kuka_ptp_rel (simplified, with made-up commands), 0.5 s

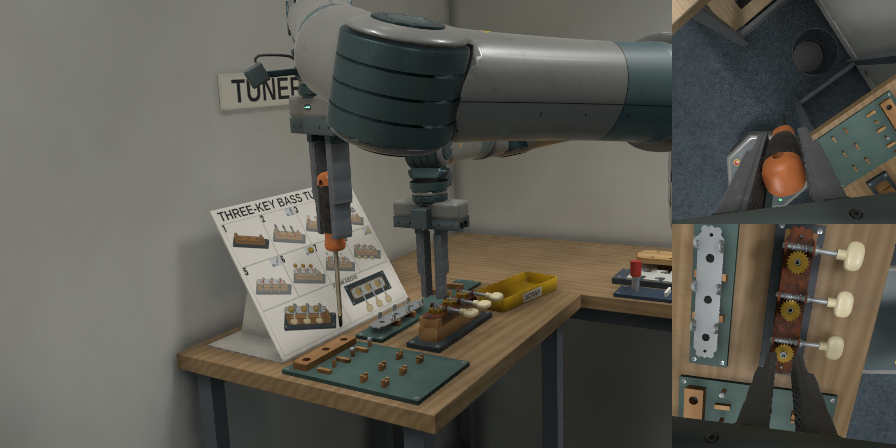R joints 78 24 -88 111 -101 91 4, 524 -54 99, -1 -1 -100, -99 14 1, 18. L joints 97 63 -79 118 101 -103 111, 502 350 300, -1 0 -100, 80 -59 0, 33. Torso joints 788. Base. Camera 66 1153 475, 47 -86 -19, -88 -46 -6

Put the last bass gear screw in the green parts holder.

R: PTP_REL {A1 -1.56, A2 0.15, A3 -0.94, A4 -0.66, A5 -1.89, A6 -1.15, A7 -0.63}
L: GRIP(22.9)
